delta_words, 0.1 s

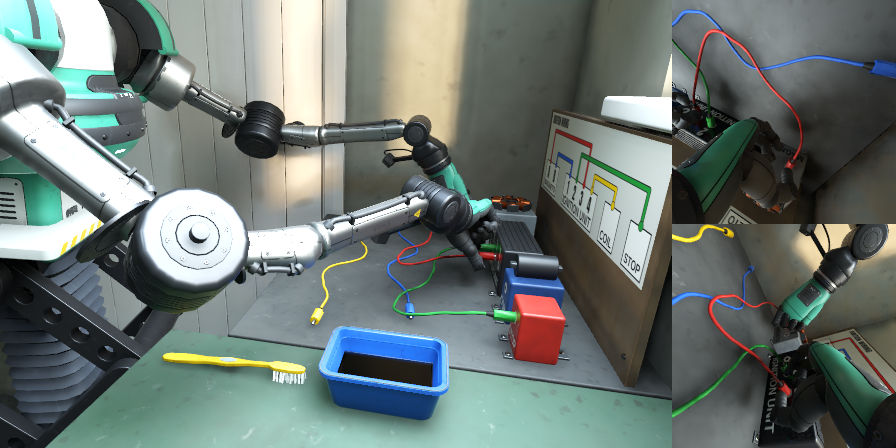R 253 285 694, 59 80 13, 21 -31 93, 15, tips 17 26 107, 17 68 108, 6 44 74, -10 40 66, -21 40 58. L 289 274 896, 77 48 42, 12 -76 64, 16, tips 17 -25 107, 17 -68 108, 6 -43 74, -10 -41 65, -22 -39 59. Base. Camera 329, 0 32 95, 100 -1 0

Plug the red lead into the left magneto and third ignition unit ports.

R left 5 up 11 near 3 tipaway 0 close 1t500501500i500500500m500500500r500500500l500499501 L left 16 up 19 near 3 tipnear 5 ccw 5 tipright 1 close 1t500499500i500501500m501500501r500500501l501500499 B500500500
